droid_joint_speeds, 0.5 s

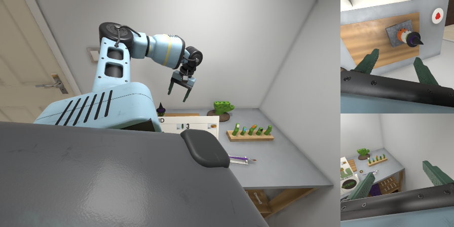R joints 86 44 -21 137 -110 81 19, 435 -140 506, 70 64 -31, 71 -66 23, 110. L joints 29 112 -25 93 -75 91 -133, 293 645 263, -28 9 -96, -76 59 28, 80. Torso joints 457. Head 75 38. Camera 105 83 606, 20 76 -62, 97 -26 0

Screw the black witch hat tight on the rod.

[0.00, 0.00, 0.00, 0.00, 0.00, 0.00, 0.00, 0.00, -0.51, -0.07, 0.55, -0.14, -0.05, 0.19, 0.07, 0.27, 0.000, 0.00, 0.00]
